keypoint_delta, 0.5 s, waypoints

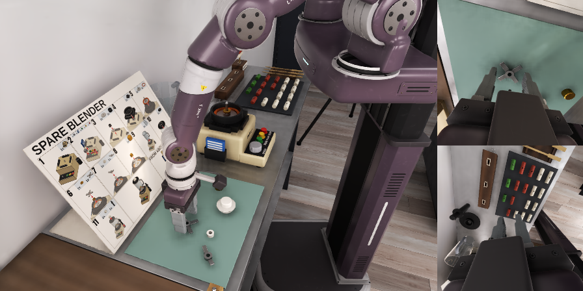R 159 319 1287, 0 100 0, 99 0 11, 22. L -84 603 531, 1 100 0, 34 0 94, 54. Base. Camera 632, 0 58 81, 100 1 0

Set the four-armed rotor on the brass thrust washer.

R500500500 L501513501498500500499500499 B500500500
